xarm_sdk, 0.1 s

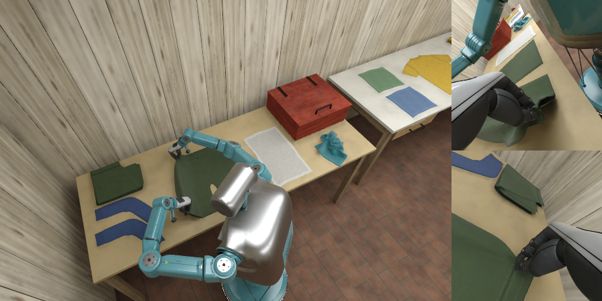R 679 -352 866, -1 1 -100, 94 35 -1, 1, tips 14 36 126, 22 51 126, 2 52 127. L 426 -17 918, 0 0 -100, 42 91 0, 0, tips 14 -37 125, 21 -52 126, 4 -52 126. Base. Camera -72 514 2299, 26 -56 -78, -93 -37 -4
right.set_servo_cartesian([679.0, -352.2, 866.2, -179.7, -0.5, 110.6])
right.set_gripper_position(9)
right.move_thumb(14.0, 35.6, 125.5)
right.move_index(21.6, 51.0, 125.7)
right.move_middle(1.7, 52.3, 126.8)
left.set_servo_cartesian([425.9, -16.8, 918.1, -180.0, -0.2, 154.9])
left.set_gripper_position(0)
left.move_thumb(14.0, -37.0, 124.9)
left.move_index(21.2, -51.6, 126.1)
left.move_middle(4.0, -51.8, 125.6)
base.move(0.0, 0.0, 0.0)

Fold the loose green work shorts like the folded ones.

right.set_servo_cartesian([676.8, -356.7, 875.2, -179.7, -0.5, 111.6])
right.set_gripper_position(0)
right.move_thumb(19.9, 78.7, 102.5)
right.move_index(18.6, 25.5, 111.6)
right.move_middle(5.2, 36.4, 117.6)
left.set_servo_cartesian([416.1, -26.2, 933.0, -180.0, -0.2, 153.9])
left.move_thumb(20.2, -77.1, 103.5)
left.move_index(18.4, -23.4, 111.3)
left.move_middle(5.1, -38.0, 117.9)
base.move(0.1, 0.0, 0.0)
